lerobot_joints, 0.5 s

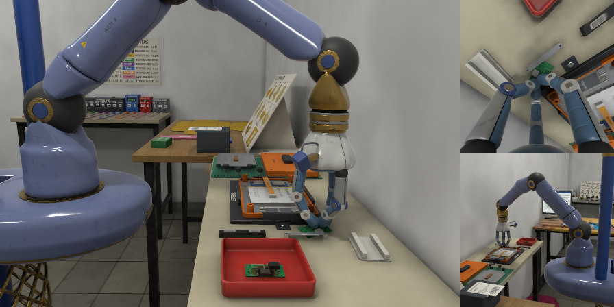R joints 3 39 -21 88 16 56 -139, 559 -153 822, 1 0 -100, -36 93 0, 2, tips 0 -3 144, 12 2 146, -12 4 147. Torso joints 425. Base. Camera 398 -673 1047, 1 98 -22, 100 -1 1
{"j1.pos": 3.0, "j2.pos": 39.2, "j3.pos": -20.6, "j4.pos": 87.5, "j5.pos": 15.6, "j6.pos": 55.7, "j7.pos": -139.3, "grip.pos": 2, "thumb_x.pos": 0.0, "thumb_y.pos": -2.8, "thumb_z.pos": 144.1, "index_x.pos": 11.7, "index_y.pos": 1.5, "index_z.pos": 145.6, "middle_x.pos": -12.0, "middle_y.pos": 4.0, "middle_z.pos": 147.1, "t1.pos": 424.9, "forward.pos": 0.0, "left.pos": 0.0, "turn_left.pos": 0.0}

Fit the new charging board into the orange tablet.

{"j1.pos": 1.2, "j2.pos": 41.6, "j3.pos": -23.8, "j4.pos": 84.2, "j5.pos": 18.3, "j6.pos": 57.7, "j7.pos": -123.6, "grip.pos": 0, "thumb_x.pos": 0.0, "thumb_y.pos": -1.9, "thumb_z.pos": 143.8, "index_x.pos": 2.6, "index_y.pos": 1.5, "index_z.pos": 142.5, "middle_x.pos": -1.6, "middle_y.pos": 0.7, "middle_z.pos": 141.9, "t1.pos": 424.9, "forward.pos": 0.0, "left.pos": 0.0, "turn_left.pos": 0.0}
